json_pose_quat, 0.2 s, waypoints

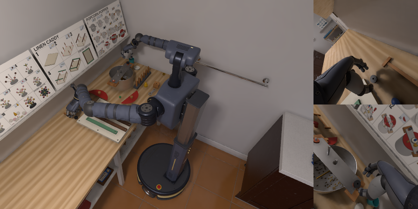R 702 -284 1059, 0 0 -100, 86 51 0, 42, tips 15 18 124, 24 76 126, 6 75 126, -10 40 66, -21 39 59. L 653 362 914, 0 0 -100, -8 -100 0, 46, tips 15 -17 125, 24 -77 126, 6 -77 125, -9 -40 66, -21 -39 59. Base. Camera -334 761 2090, 36 -56 -75, -79 -60 7
{"right": {"position": [0.702, -0.284, 1.059], "rotation": [0.001, -0.496, -0.868, 0.000], "gripper": 0.042, "thumb": [0.015, 0.018, 0.124], "index": [0.024, 0.076, 0.126], "middle": [0.006, 0.075, 0.126], "ring": [-0.010, 0.040, 0.066], "little": [-0.021, 0.039, 0.059]}, "left": {"position": [0.653, 0.362, 0.914], "rotation": [0.002, 0.999, -0.040, 0.001], "gripper": 0.046, "thumb": [0.015, -0.017, 0.125], "index": [0.024, -0.077, 0.126], "middle": [0.006, -0.077, 0.125], "ring": [-0.009, -0.040, 0.066], "little": [-0.021, -0.039, 0.059]}, "base": [0.000, 0.000, 0.000]}

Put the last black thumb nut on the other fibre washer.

{"right": {"position": [0.702, -0.284, 1.057], "rotation": [0.001, -0.423, -0.906, 0.000], "middle": [0.006, 0.075, 0.125]}, "left": {"position": [0.654, 0.362, 0.914], "rotation": [0.001, 0.999, -0.041, 0.002], "thumb": [0.015, -0.017, 0.124], "index": [0.023, -0.078, 0.126]}}
